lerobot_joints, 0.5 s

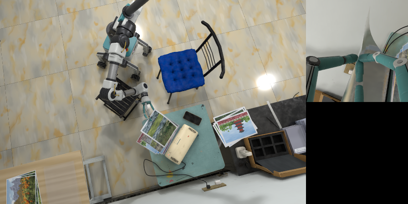R joints 74 81 -105 113 -33 -107 -28, 579 -621 158, 58 -81 7, 19 5 -98, 3, tips 0 -4 198, 6 8 200, -5 9 199. Torso joints 11. Base. Camera 696 -809 1866, -9 19 -98, 93 37 -1
{"j1.pos": 73.9, "j2.pos": 81.0, "j3.pos": -105.1, "j4.pos": 113.1, "j5.pos": -33.3, "j6.pos": -106.5, "j7.pos": -27.7, "grip.pos": 2, "thumb_x.pos": 0.0, "thumb_y.pos": -4.1, "thumb_z.pos": 198.2, "index_x.pos": 6.0, "index_y.pos": 7.6, "index_z.pos": 199.6, "middle_x.pos": -5.1, "middle_y.pos": 8.8, "middle_z.pos": 199.3, "t1.pos": 10.7, "forward.pos": 0.0, "left.pos": 0.0, "turn_left.pos": 0.0}

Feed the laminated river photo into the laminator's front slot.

{"j1.pos": 74.9, "j2.pos": 78.7, "j3.pos": -103.5, "j4.pos": 109.1, "j5.pos": -31.9, "j6.pos": -103.7, "j7.pos": -28.5, "grip.pos": 0, "thumb_x.pos": 0.0, "thumb_y.pos": 6.1, "thumb_z.pos": 194.3, "index_x.pos": 2.8, "index_y.pos": 1.6, "index_z.pos": 197.4, "middle_x.pos": -2.5, "middle_y.pos": 1.5, "middle_z.pos": 197.5, "t1.pos": 10.7, "forward.pos": -0.1, "left.pos": -0.1, "turn_left.pos": 0.0}
